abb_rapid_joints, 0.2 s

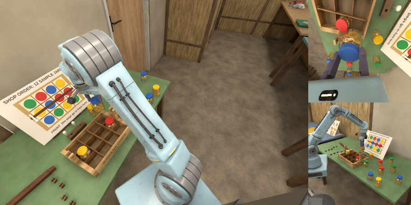R joints -22 35 -12 92 -9 64 28, 589 135 238, 0 0 -100, 61 79 0, 46. Torso joints 526. Base. Camera 5 140 752, 55 -38 -75, -57 -82 0
MoveAbsJ [-22.3,34.9,-11.9,91.7,-9.1,63.5,28.1], vmax, fine, tool0;
g_MoveTo 46.2;
Set_torso [525.8];
Set_base [0.0,0.0,0.0];

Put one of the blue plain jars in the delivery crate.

MoveAbsJ [-27.0,36.7,-11.5,92.6,-7.6,60.4,33.6], vmax, fine, tool0;
g_MoveTo 38.3;
Set_base [0.0,0.1,0.0];
